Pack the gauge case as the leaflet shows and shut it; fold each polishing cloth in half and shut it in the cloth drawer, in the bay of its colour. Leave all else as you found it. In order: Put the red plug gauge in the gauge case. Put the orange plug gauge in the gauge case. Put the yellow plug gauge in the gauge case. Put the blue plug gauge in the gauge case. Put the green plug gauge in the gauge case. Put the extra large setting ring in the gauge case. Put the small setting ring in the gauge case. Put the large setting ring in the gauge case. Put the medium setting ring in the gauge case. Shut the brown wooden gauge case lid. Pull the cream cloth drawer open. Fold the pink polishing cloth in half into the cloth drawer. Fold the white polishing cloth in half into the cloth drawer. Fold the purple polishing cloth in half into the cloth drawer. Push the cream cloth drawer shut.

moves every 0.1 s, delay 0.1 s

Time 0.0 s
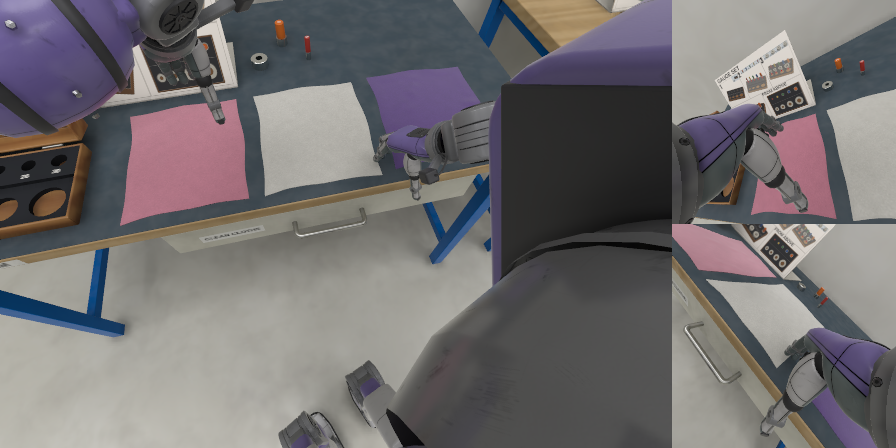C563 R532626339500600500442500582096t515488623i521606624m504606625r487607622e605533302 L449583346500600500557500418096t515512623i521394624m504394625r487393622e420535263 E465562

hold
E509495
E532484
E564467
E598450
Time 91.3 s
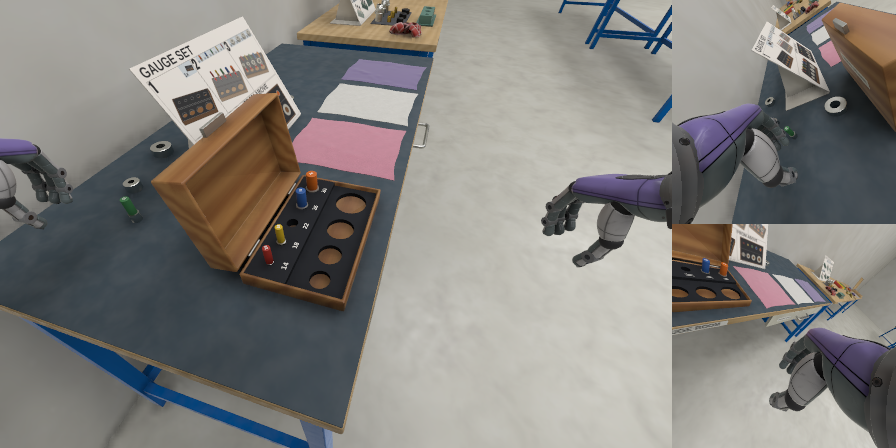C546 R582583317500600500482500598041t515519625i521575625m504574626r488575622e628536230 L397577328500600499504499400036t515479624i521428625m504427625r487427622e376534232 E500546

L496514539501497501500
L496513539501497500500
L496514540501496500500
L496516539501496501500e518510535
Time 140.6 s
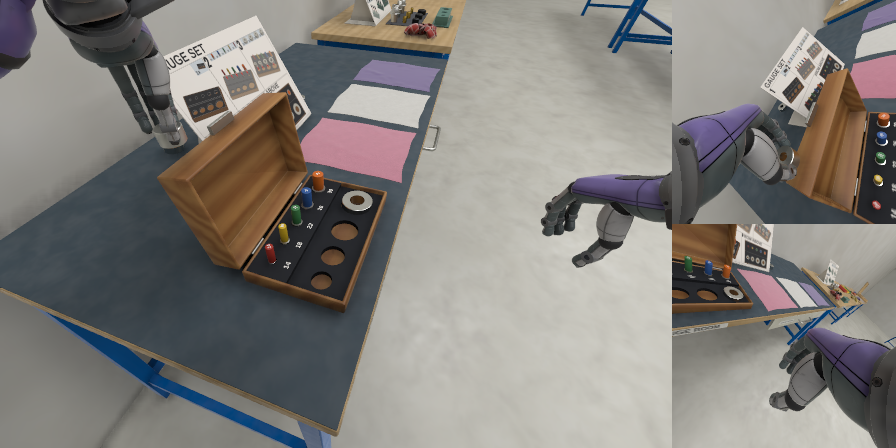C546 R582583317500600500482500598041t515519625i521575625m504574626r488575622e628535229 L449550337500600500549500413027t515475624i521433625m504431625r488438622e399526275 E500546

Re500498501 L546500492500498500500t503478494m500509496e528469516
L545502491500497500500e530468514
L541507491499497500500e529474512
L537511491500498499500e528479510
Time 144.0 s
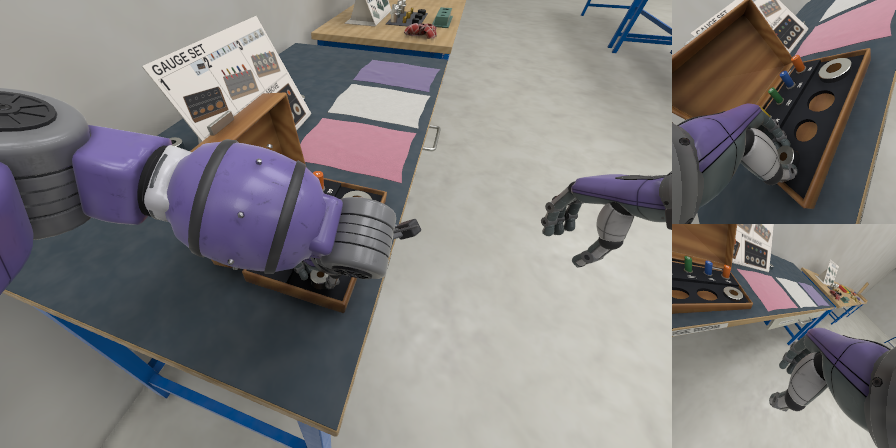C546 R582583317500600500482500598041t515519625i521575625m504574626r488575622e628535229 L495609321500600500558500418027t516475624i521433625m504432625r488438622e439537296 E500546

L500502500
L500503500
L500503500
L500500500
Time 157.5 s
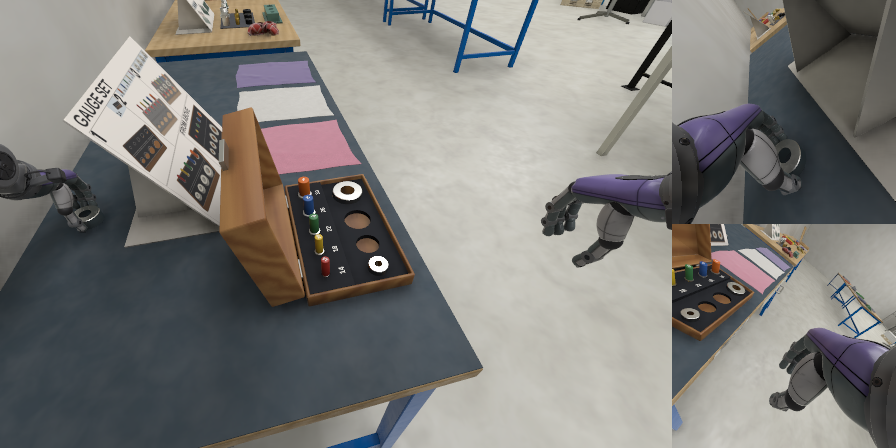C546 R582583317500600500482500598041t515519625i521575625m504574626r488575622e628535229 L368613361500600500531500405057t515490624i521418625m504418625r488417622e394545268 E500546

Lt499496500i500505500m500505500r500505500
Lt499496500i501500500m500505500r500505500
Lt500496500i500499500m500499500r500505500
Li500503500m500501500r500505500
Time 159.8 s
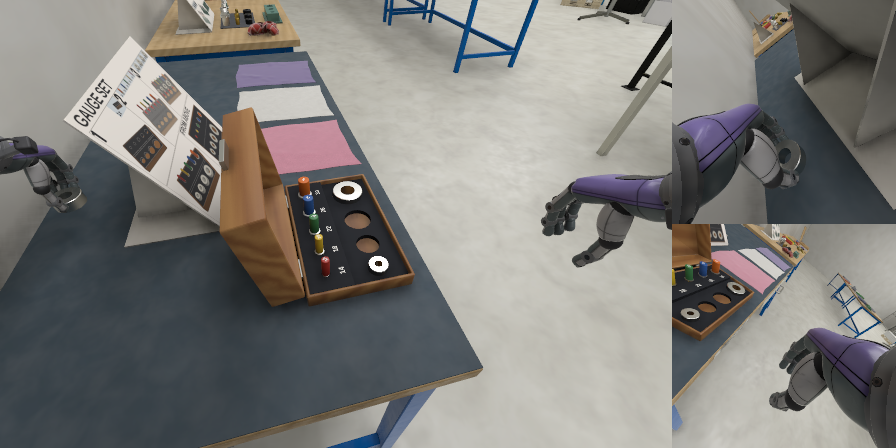C546 R582583317500600500482500598041t515519625i521575625m504574626r488575622e628535229 L369598358500600500531500405046t515483624i521423625m503423625r488430622e389538262 E500546

hold
B500499501
B500497503
B500493506
B500489509
Lt501471493m501512497 B501486512
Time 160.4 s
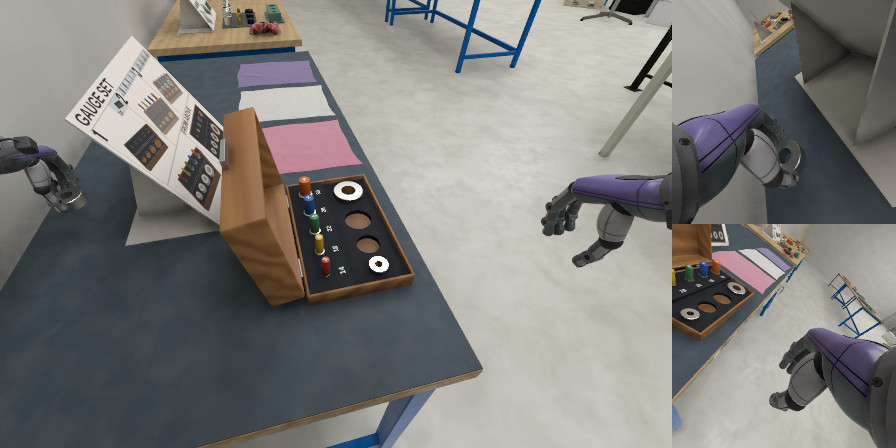C546 R582583317500600500482500598041t515519625i521575625m504574626r488575622e628535229 L369599358500600500531500405046t515483624i521423625m503423625r488430622e389538262 E500546

B501483515
B501480517
B501477520
B501474523
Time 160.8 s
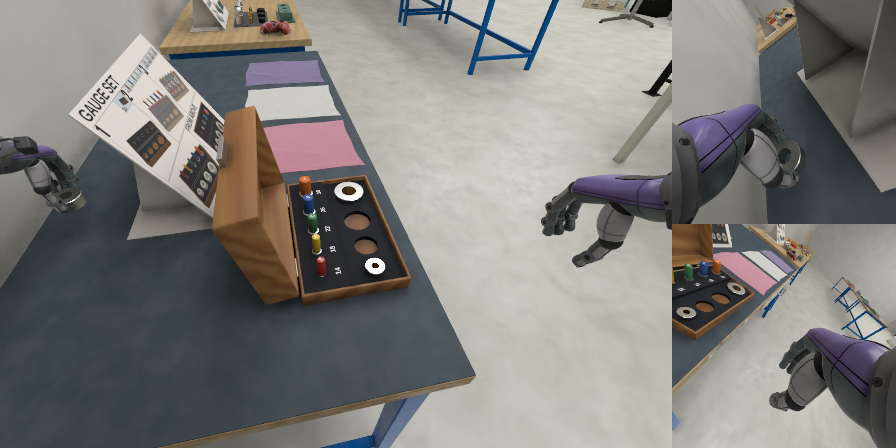C546 R582583317500600500482500598041t515519625i521575625m504574626r488575622e628535229 L369599358500600500531500405046t515484624i521423625m504423625r488430622e389538262 E500546

B501471525
B501469526
B502467529
B502465531
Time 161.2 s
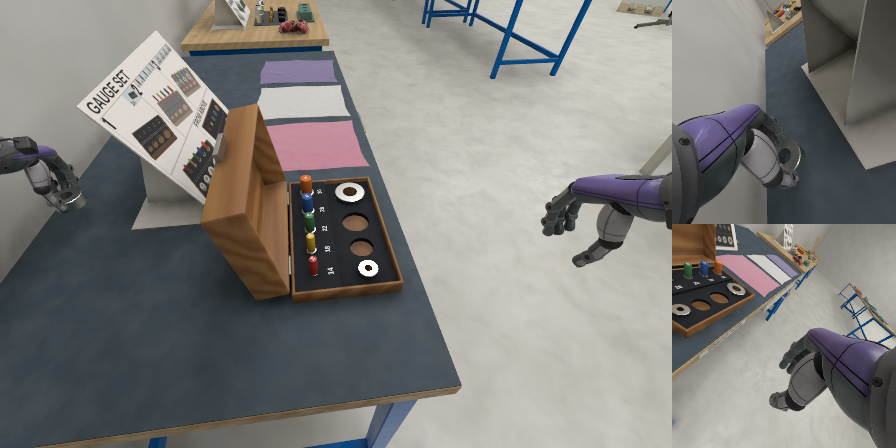C546 R582583317500600500482500598041t515519625i521575625m504574626r488575622e628535229 L369598358500600500531500405046t515483624i521423625m504423625r488430622e389538262 E500546

B502464531
B502462533
B502462533
B502461534
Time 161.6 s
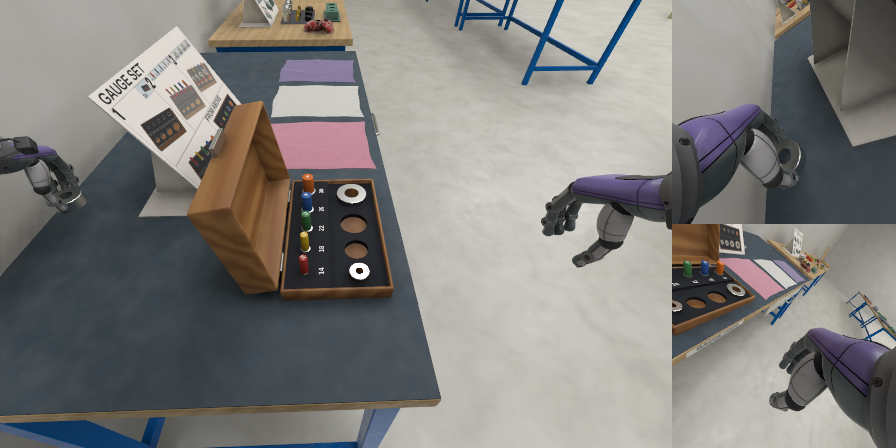C546 R582583317500600500482500598041t515519625i521575625m504574626r488575622e628535230 L369598358500600500531500405046t515483624i521423625m504423625r488430622e389538262 E500546

B502461534
B502461534
B503462534
B503463533
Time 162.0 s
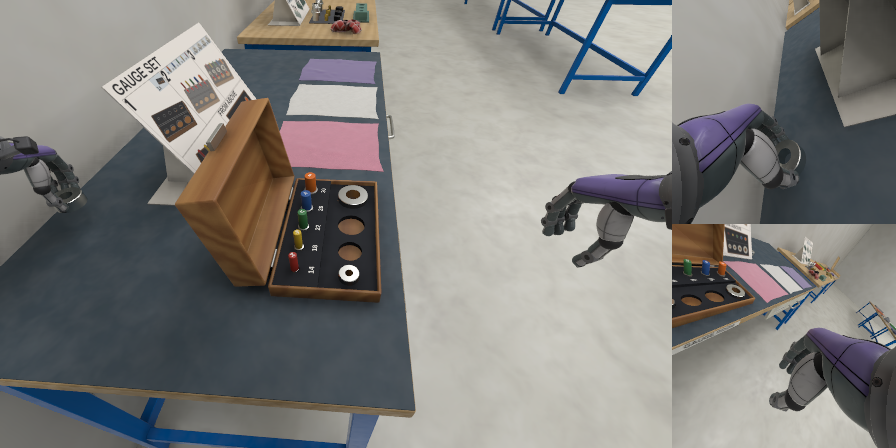C546 R582583317500600500482500598041t515519625i521575625m504574626r488575622e628535230 L369598358500600500531500405046t515483624i521423625m504423625r488430622e389538262 E500546

B502463531
B501465530
B501467529
B502469528
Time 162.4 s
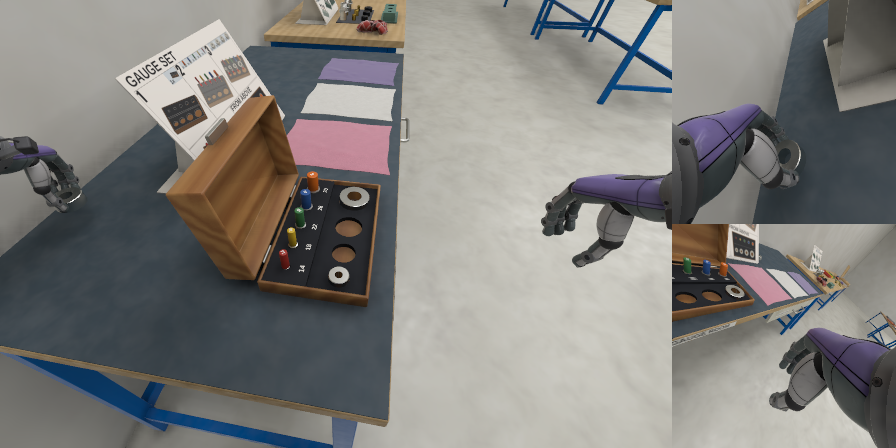C546 R582583317500600500482500598041t515519625i521575625m504574626r488575622e627535229 L369598358500600500531500405046t515483624i521423625m504423625r488430622e388538262 E500546

B502471526
B501473523
B501476520
B501478518
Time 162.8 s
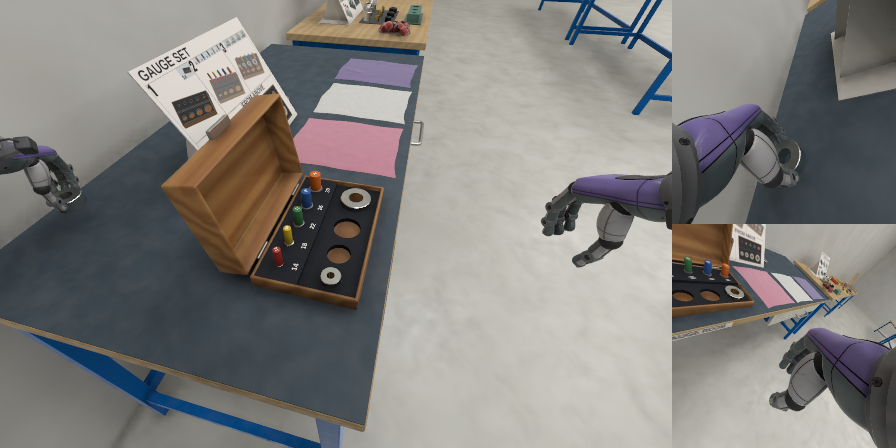C546 R582583317500600500482500598041t515519625i521575625m504574626r488575622e628535229 L369598358500600500531500405046t515483624i521423625m504423625r488430622e388538262 E500546

B501482516
B500485513
B500489510
B500492507
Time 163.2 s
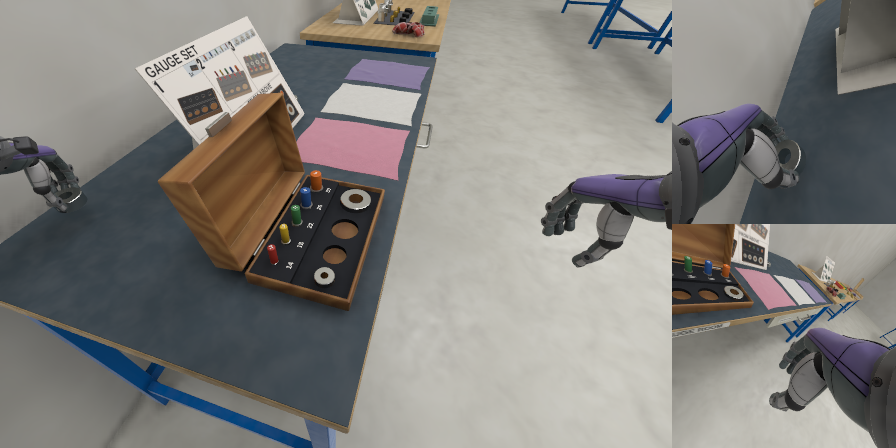C546 R582583317500600500482500598041t515519625i521575625m504574626r488575622e627535229 L369598358500600500531500405046t515483624i521423625m504423625r488430622e388538262 E500546

B500496504
hold
hold
hold
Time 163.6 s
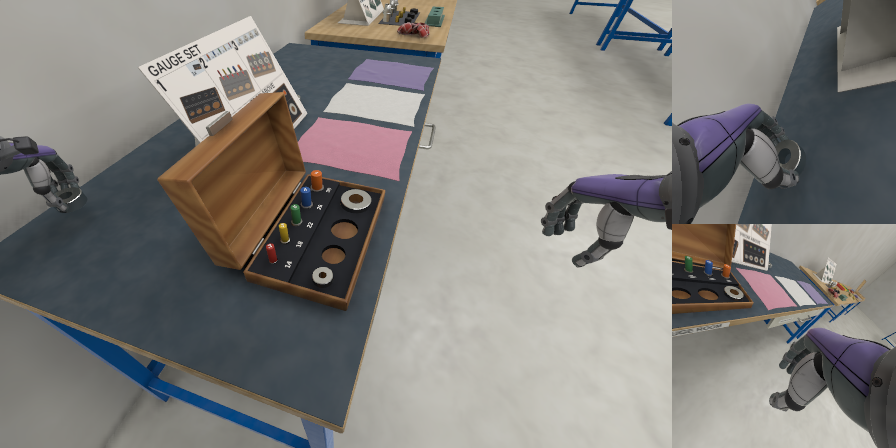C546 R582583317500600500482500598041t515519625i521575625m504574626r488575622e628535229 L369598358500600500531500405046t515483624i521423625m504423625r488430622e388538262 E500546

hold
hold
L503496500
L507493499
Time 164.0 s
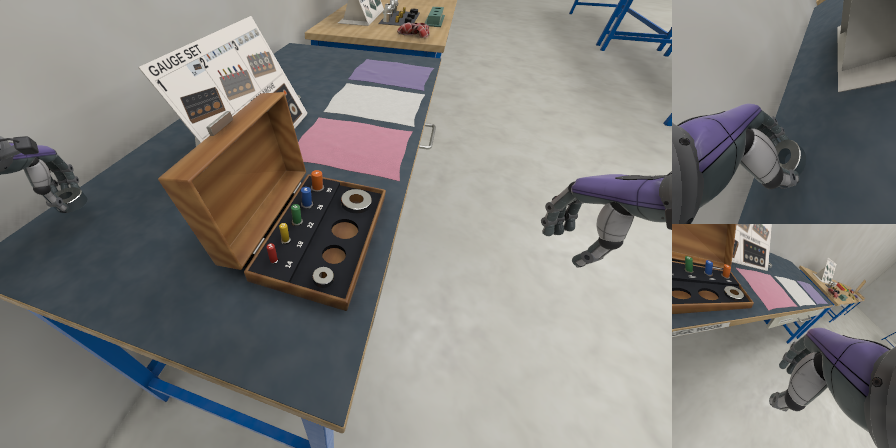C546 R582583317500600500482500598041t515519625i521575625m504574626r488575622e628535229 L369598358500600500531500405046t515483624i521423625m504423625r488430622e389538262 E500546

L513486499
L519480499500499500500
L523474498
L527472497500499500500
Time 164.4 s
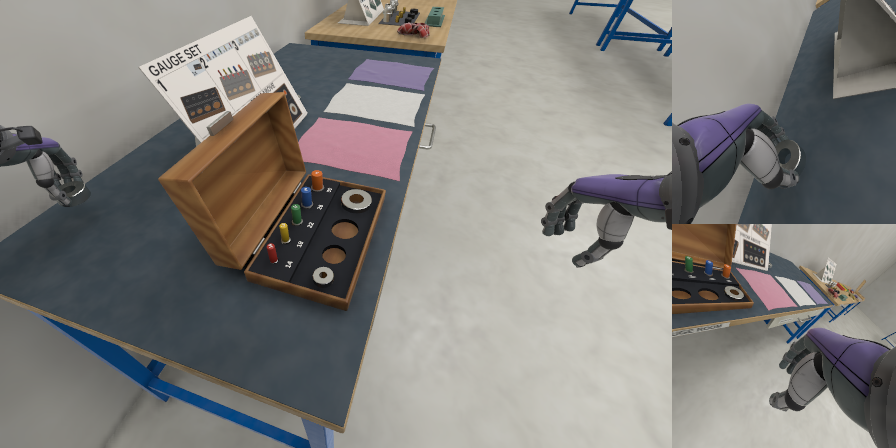C546 R582583317500600500482500598041t515519625i521575625m504574626r488575622e628535229 L374593358500600500531500405046t515483624i521423625m504423625r488430622e387536261 E500546

L529471497500499500500
L529470496
L529470496499499500500
L529471497
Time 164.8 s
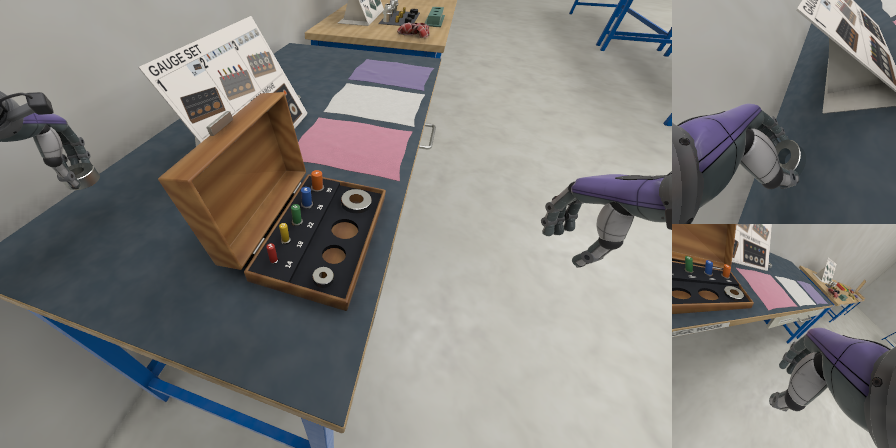C546 R582583317500600500482500598041t515519625i521575625m504574626r488575622e628535229 L387581357500600501533501405046t515483624i521423625m504423625r488430622e386532258 E500546

L530471498500499499500e503487505
L529473498
L529472498500499500500
L528472498
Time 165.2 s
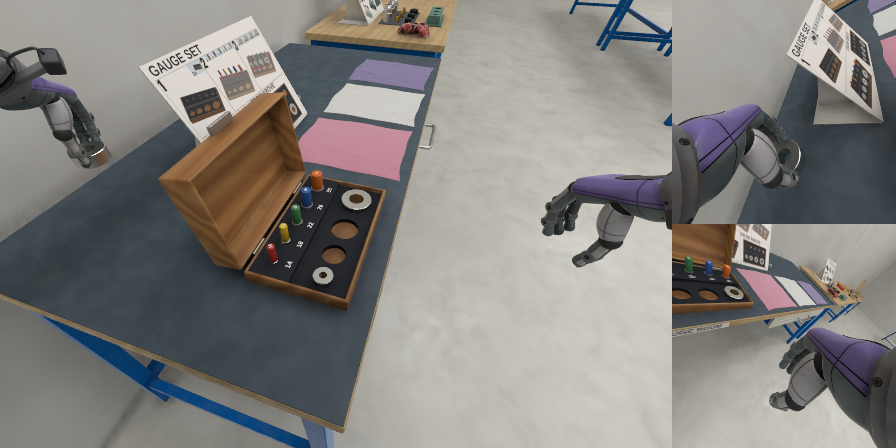C546 R582583317500600500482500598041t515519625i521575625m504574626r488575622e628535229 L399569356500600501534501406045t515483624i522423625m504423625r488430622e387527260 E500546

L529473498499499500500
L529474497
L529474497500499500500
L529475497
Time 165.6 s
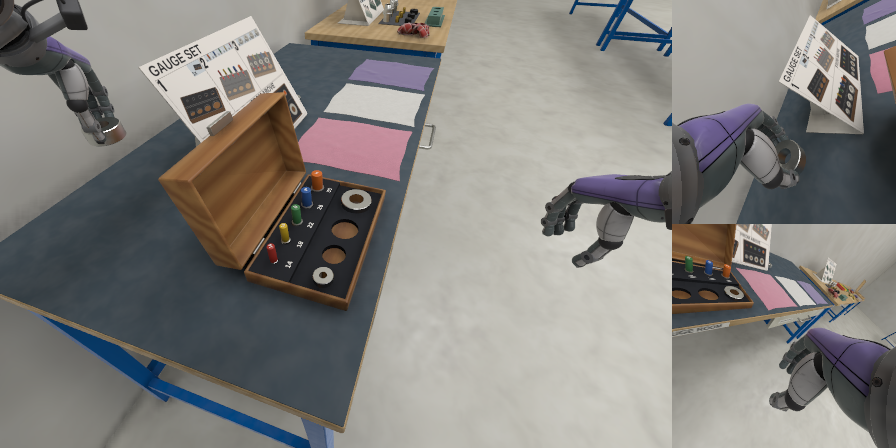C546 R582583317500600500482500598041t515519625i521575625m504574626r488575622e628535229 L411558355500600500536500407045t515483624i522423625m504423625r488430622e390523264 E500546

L532479496500499500500e511487511
L535485496499498500500e512486511
L536491495
L537495495500498500500
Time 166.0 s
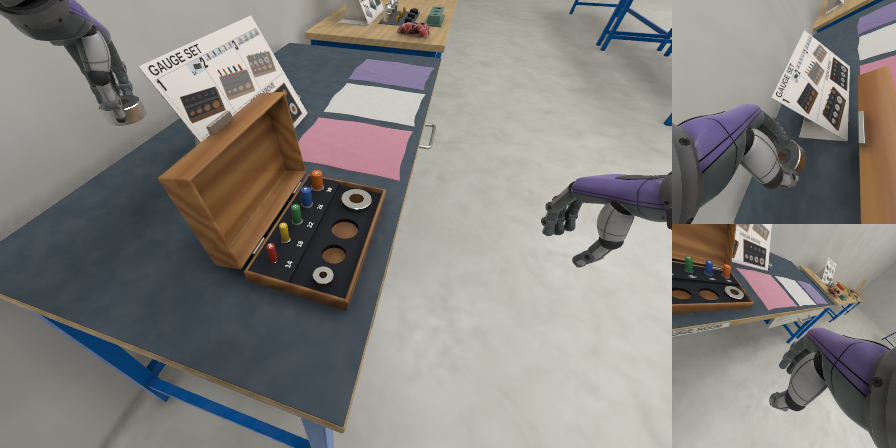C546 R582583317500600500482500598041t515519625i521575625m504574626r488575622e628535229 L425549353500600500538500407045t515483624i522423625m504423625r488430622e394518268 E500546

L539499495500498500500
L539500495500498500500
L541499495
L539498496500498499500e520492515
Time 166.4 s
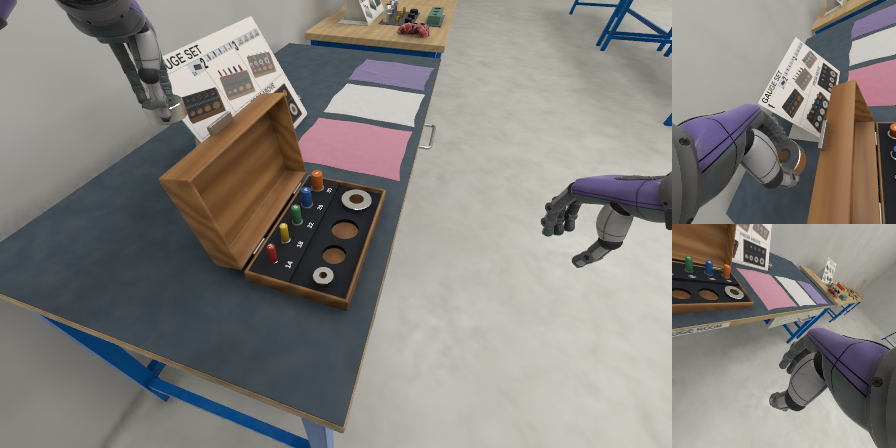C546 R582583317500600500482500598041t515519625i521575625m504574626r488575622e628535229 L442549351499600500541500409045t515483624i522423625m504423625r488430622e401516275 E500546

L539498496e523491516
L538499495500498500500e523493515
L538500495e524496515
L538499495500498500500e525495514
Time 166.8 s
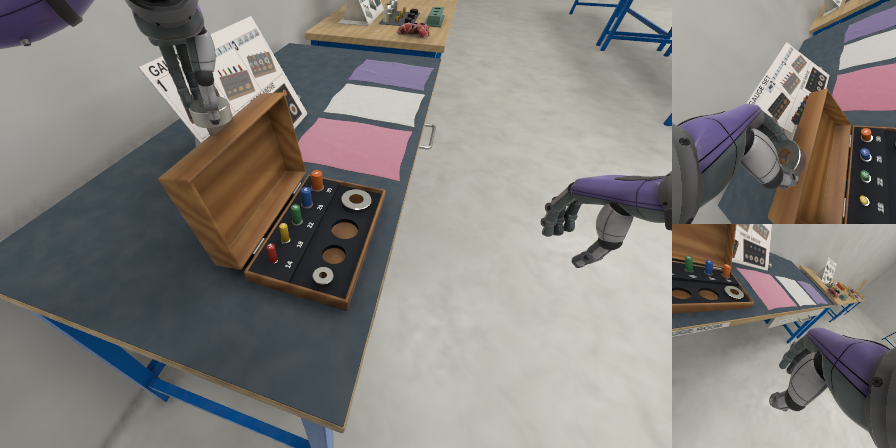C546 R582583317500600500482500598041t515519625i521575625m504574626r488575622e628535229 L459549349500600500543500410045t515483624i522423625m504423625r488430622e410513282 E500546

L539500495e529495515
L538502496500498500500e528496513
L535508498
L531514500500499500500
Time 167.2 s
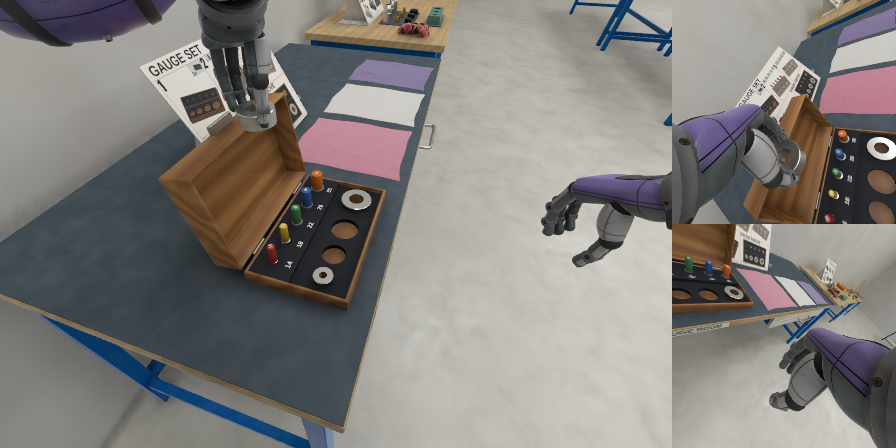C546 R582583317500600500482500598041t515519625i521575625m504574626r488575622e628535229 L475549348500600500546500411045t515483624i522423625m504423625r488430622e421512288 E500546

L526521502500499500500i498517497m502512497
L521527502500499500500
L520531502500499500500
L519532503e516515507
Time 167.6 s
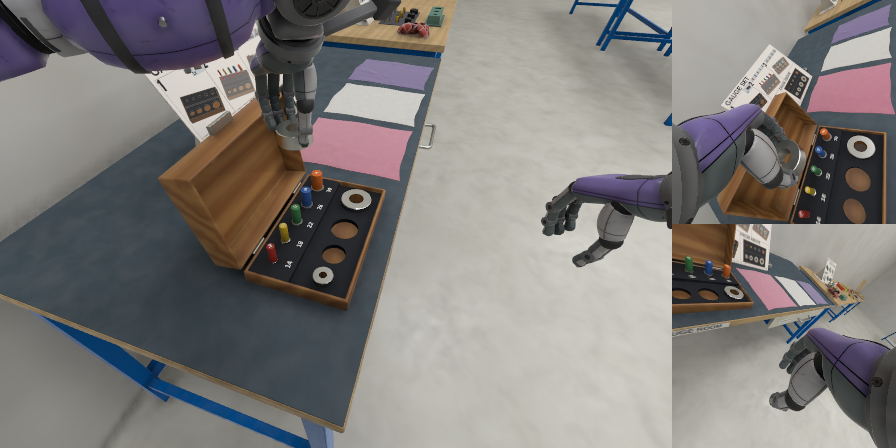C546 R582583317500600500482500598041t515519625i521575625m504574626r488575622e628535229 L487558348500600500547500412046t515483624i521423625m505423625r488430622e431515293 E500546

L519533503e516514506
L519534503500499500500e518517506
L519533503e518517505
L520534503e519517504
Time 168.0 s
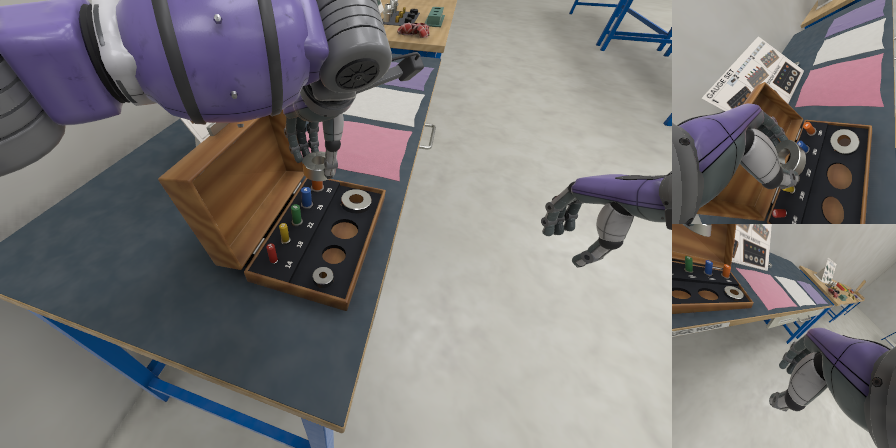C546 R582583317500600500482500598041t515519625i521575625m504574626r488575622e628535229 L495573350500600499548500413046t515483624i521423625m505423625r488430622e439523296 E500546

L520533503501499499500e521518504
L517533504e520519503
L513535503e517520502
L509535502e512519500
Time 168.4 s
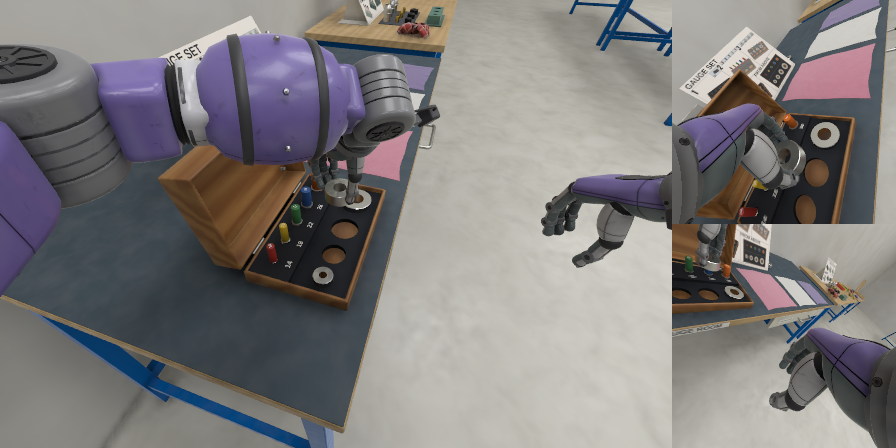C546 R582583317500600500482500598041t515519625i521575625m504574626r488575622e628535229 L504588351500600500549499413046t515483624i521423625m505423625r488430622e448531297 E500546

L505534500500500500500e508519499
L502528500e506515499
L500520500
L499512500
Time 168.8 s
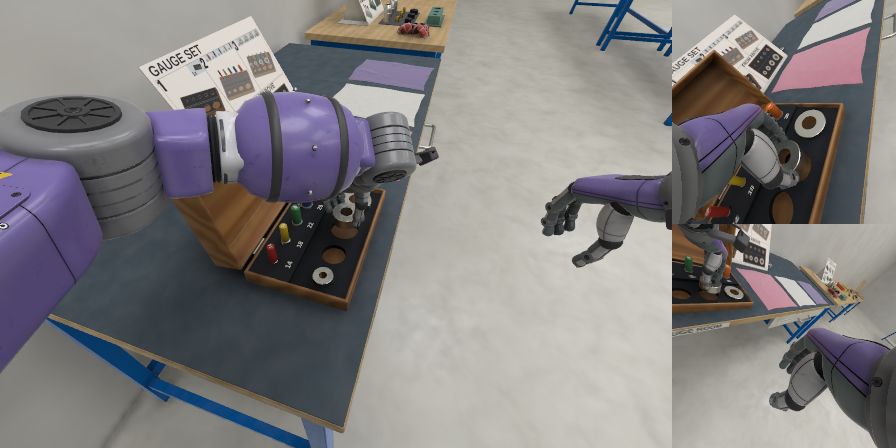C546 R582583317500600500482500598041t515519625i521575625m504574626r488575622e628535229 L506603352500600500550500413046t515483624i521423625m505423625r488430622e452539297 E500546

L499505500
hold
hold
hold
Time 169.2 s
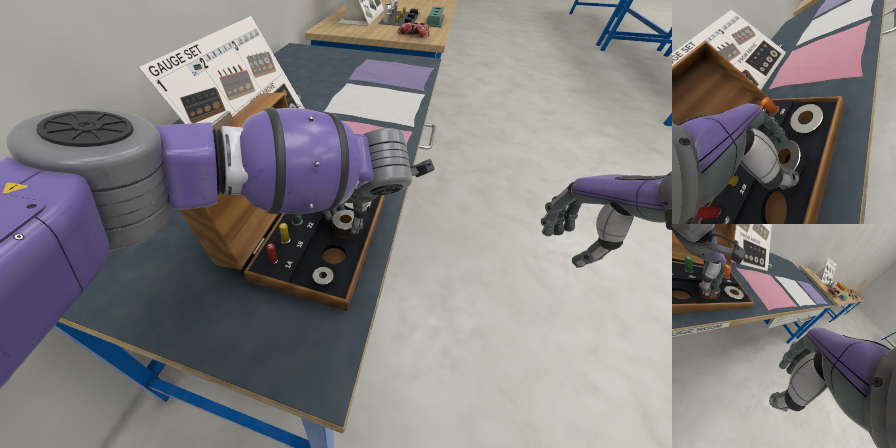C546 R582583317500600500482500598041t515519625i521575625m504574626r488575622e628535229 L506607352500600500550500413046t515483624i521423625m505423625r488430622e452541297 E500546

hold
L499500499
L499501499
L499501499
L500501500
L500502500
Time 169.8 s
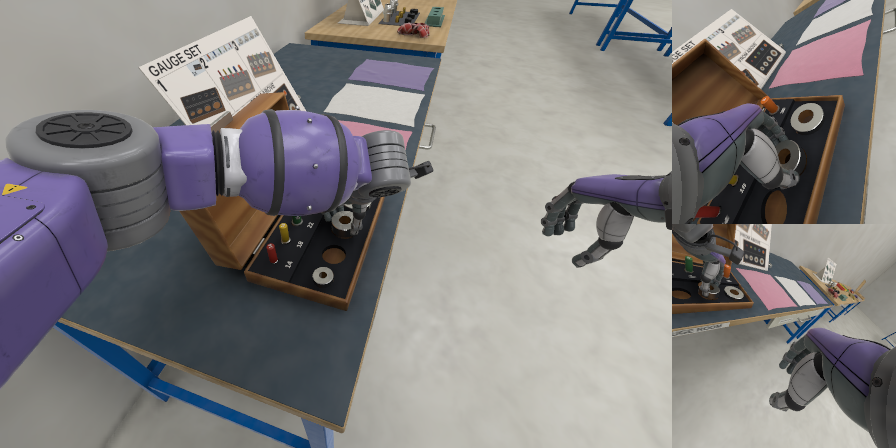C546 R582583317500600500482500598041t515519625i521575625m504574626r488575622e628535229 L506607352500600500550500413046t515483624i521423625m505423625r488430622e452541297 E500546

Lt503471493m500512497
L500501499
L500501499
L500501500
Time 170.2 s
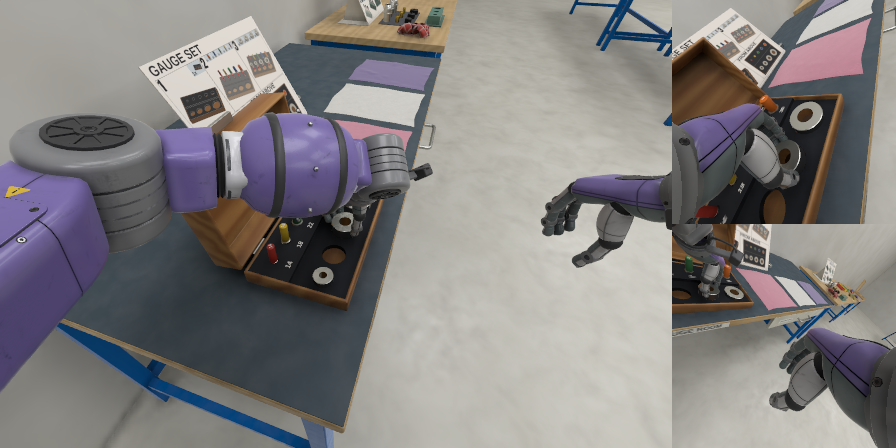C546 R582583317500600500482500598041t515519625i521575625m504574626r488575622e628535229 L506608352500600500550500413046t516484625i520423625m504423625r488430622e452542297 E500546

L500501500
L500502500
L500502500
L500501501
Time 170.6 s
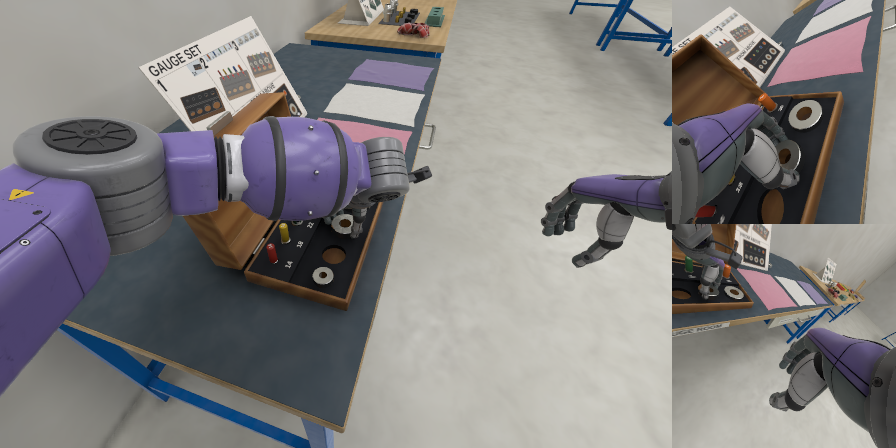C546 R582583317500600500482500598041t515519625i521575625m504574626r488575622e628535229 L506610352500600500550500413046t516484625i520423625m504423625r488430622e452542297 E500546

L500502500
L500502499
L500502499
Lt501471493
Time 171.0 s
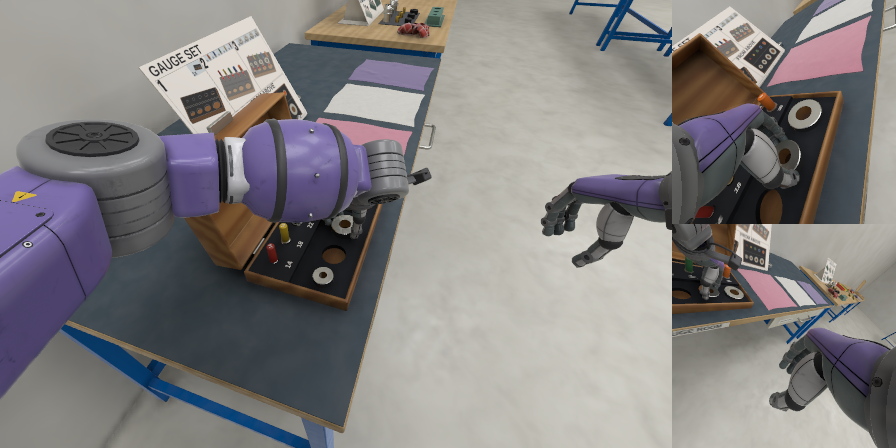C546 R582583317500600500482500598041t515519625i521575625m504574626r488575622e628535230 L506610352500600500550500413046t516483625i520423625m504423625r488430622e452543297 E500546

L500499500500500500500
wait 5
L500500500t500481496i500511498m500508498
Lt500495500i500503500m500502500
Lt500501500i500499500m500499500r500499500
Lt500501500i500498500m500498500r500498500
Lt500501500i500498500m500497500r500497500
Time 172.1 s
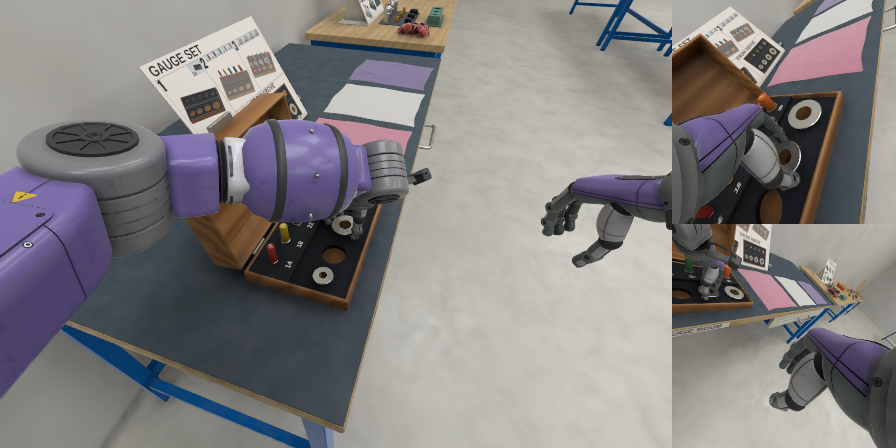C546 R582583317500600500482500598041t515519625i521575625m504574626r488575622e628535230 L506610352500600500550500413049t516486625i521422625m504422625r488429622e452543297 E500546

Lt500502500i500497500m500497500r500497500
Lt500507500i500494500m500493500r500491500
Li500495500r500488500
Lt500503500i500498500
hold
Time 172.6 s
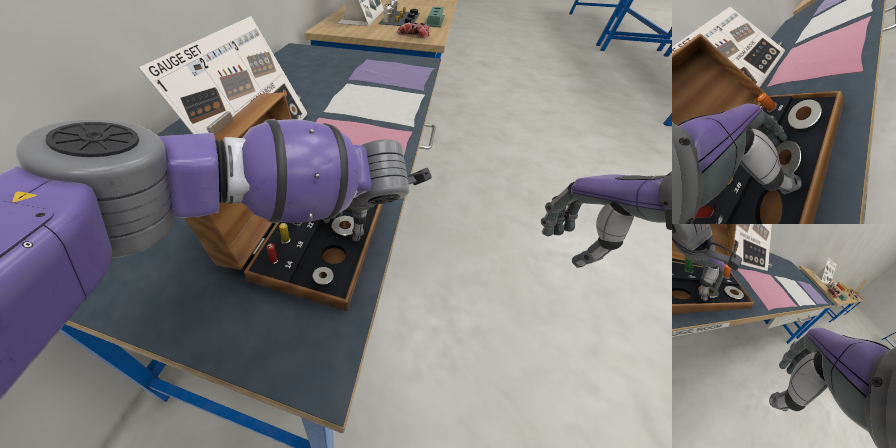C546 R582583317500600500482500598041t515519625i521575625m504574626r488575622e628535230 L506610352500600500550500413061t516492625i521416625m504416625r488420622e452543297 E500546

hold
Lt499499500
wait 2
L500499500
L499494500
L499487500m500501500
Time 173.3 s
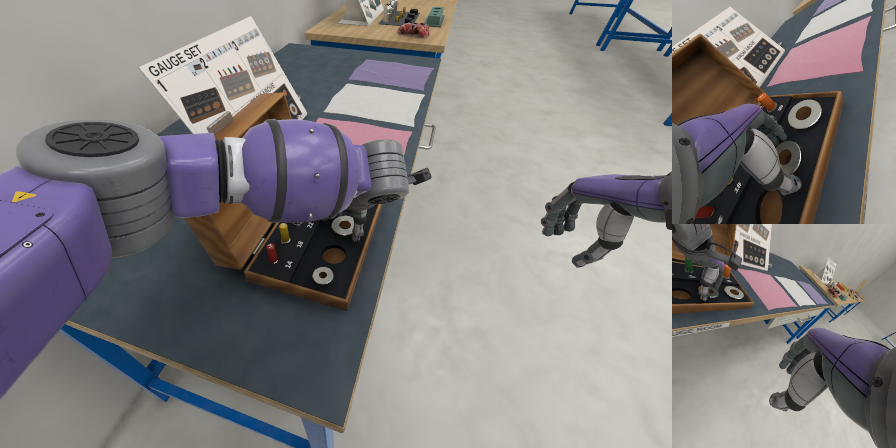C546 R582583317500600500482500598041t515519625i521575625m504574626r488575622e628535230 L506610352500600500550500413061t515491625i521416625m504414625r488415622e452543297 E500546

L500477499
L500468498
L497463497
L494461494499501500500e489476501
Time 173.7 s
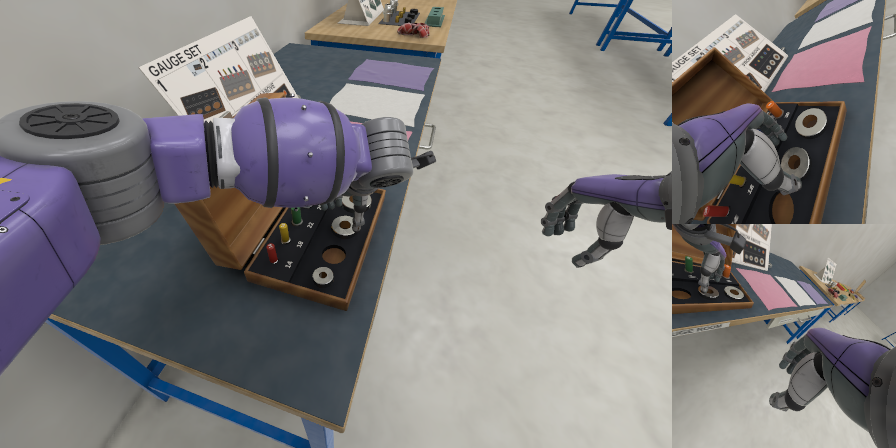C546 R582583317500600500482500598041t515519625i521575625m504574626r488575622e628535230 L505601351500600500550500413061t515491625i521416625m504415625r488415622e450539297 E500546

L489461489499503500500e481475499
L485462484500505500500e475477497
L483463481500506500500
L483465480499506501500
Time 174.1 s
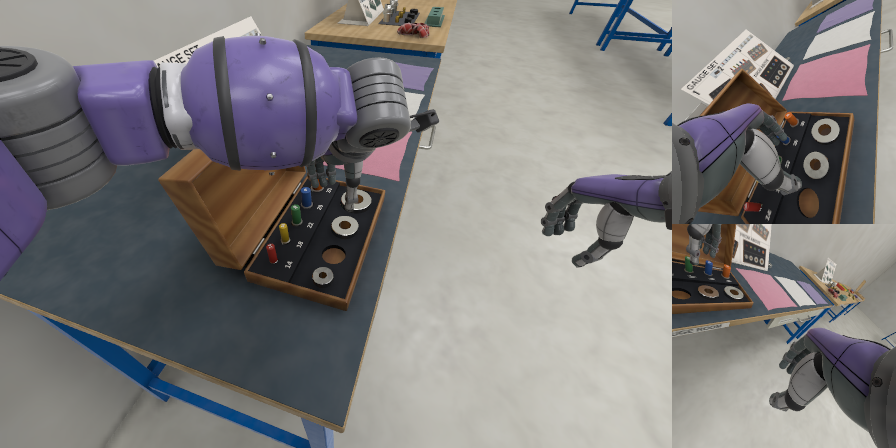C546 R582583317500600500482500598041t515519625i521575625m504574626r488575622e628535230 L501584347500600501546500411060t515491625i521416625m504415625r488415622e442529297 E500546

L483463481499506501500
L483463481499505500500
L483463481499505500500e476479490
L483464482500506500500e477479488
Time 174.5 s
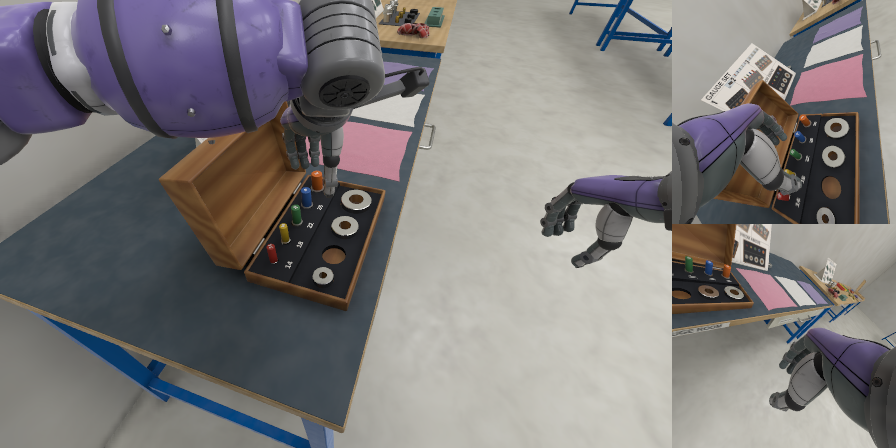C546 R582583317500600500482500598041t515519625i521575625m504574626r488575622e628535230 L494568338500600500538500408060t515491625i521416625m504415625r488415622e431521293 E500546

L481467483499506500500e476484487
L477472484499506500500e473488485
L472480485499506501500e470492483
L467485486500507500500
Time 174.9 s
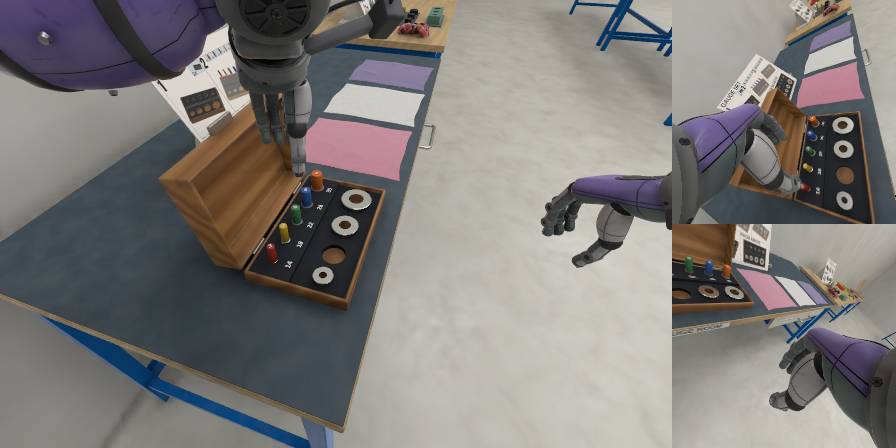C546 R582583317500600500482500598041t515519625i521575625m504574626r488575622e628535229 L485554331500600500530500405060t515491625i521416625m504415625r488415622e420513288 E500546

L462491487500507500500
L459496488499508500500
L457497488499508500500
L457497487499508500500
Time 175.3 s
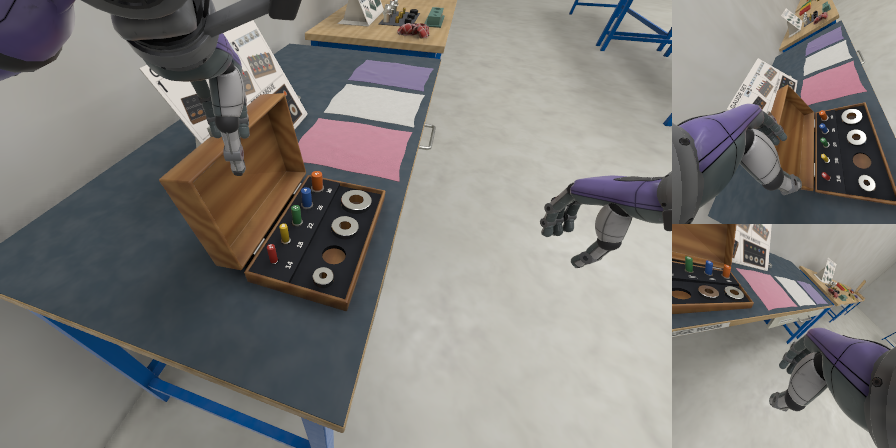C546 R582583317500600500482500598041t515519625i521575625m504574626r488575622e628535230 L470550325500600500519500402060t515491625i521416625m504415625r488415622e403515277 E500546

L457497487500508500500
L459498488500507500500e469507459
L463499489500506501500
L470499490500506501500
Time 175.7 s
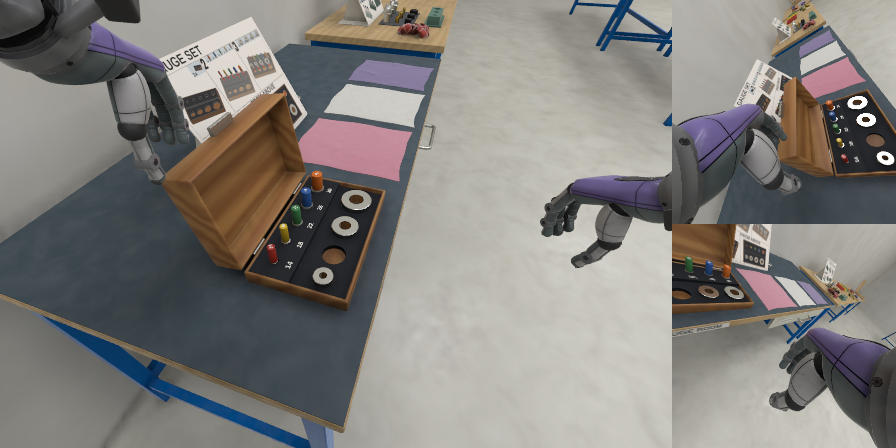C546 R582583317500600500482500598041t515519625i521575625m504574626r488575622e628535230 L451548319500600500507500400060t515491625i521416625m504415625r488415622e388519260 E500546

L480500493499504500500
L487500496499502500500
hold
hold
